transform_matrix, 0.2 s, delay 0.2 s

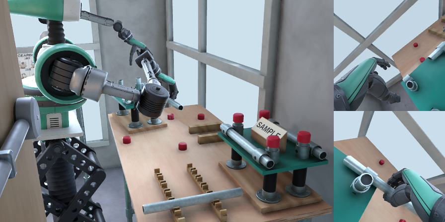R 480 41 156, 0 -3 -100, 100 7 0, 19, tips 16 30 124, 21 64 125, 4 63 125, -12 64 122, -27 60 109. L 464 349 282, 0 1 -100, -99 16 0, 87, tips 15 4 124, 24 -98 125, 6 -98 125, -10 -41 66, -21 -39 59. Base. Camera -53 -1271 566, 36 88 -32, 92 -39 -3
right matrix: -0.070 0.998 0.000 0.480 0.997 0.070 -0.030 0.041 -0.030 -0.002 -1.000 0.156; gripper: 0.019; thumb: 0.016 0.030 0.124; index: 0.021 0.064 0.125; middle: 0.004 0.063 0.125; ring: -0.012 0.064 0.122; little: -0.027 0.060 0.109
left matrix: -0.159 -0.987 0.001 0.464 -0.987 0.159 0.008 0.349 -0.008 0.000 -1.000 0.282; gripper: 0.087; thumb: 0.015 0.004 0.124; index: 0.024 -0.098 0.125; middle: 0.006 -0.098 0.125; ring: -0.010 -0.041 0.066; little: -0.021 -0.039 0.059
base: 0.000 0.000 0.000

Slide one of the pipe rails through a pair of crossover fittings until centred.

right matrix: -0.070 0.998 0.003 0.479 0.997 0.071 -0.028 0.077 -0.028 0.001 -1.000 0.157; gripper: 0.004; thumb: 0.014 0.055 0.115; index: 0.020 0.051 0.121; middle: 0.005 0.052 0.119; ring: -0.012 0.061 0.121
left matrix: -0.159 -0.987 0.001 0.463 -0.987 0.159 0.007 0.349 -0.007 0.000 -1.000 0.282; gripper: 0.088; thumb: 0.015 0.005 0.125; middle: 0.006 -0.099 0.125; little: -0.022 -0.039 0.060
base: 0.000 0.000 0.001
